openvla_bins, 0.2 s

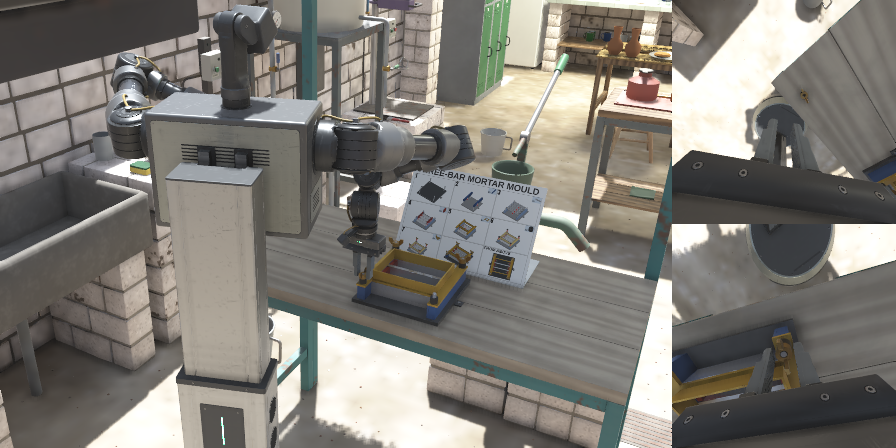R 76 136 1989, -1 90 43, -86 -23 46, 28. L -357 -52 2082, -1 90 43, 99 -5 13, 20. Base. Camera 1933, 1 -90 -43

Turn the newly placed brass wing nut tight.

128 128 128 128 128 128 53 128 128 128 128 128 128 46 128 128 128
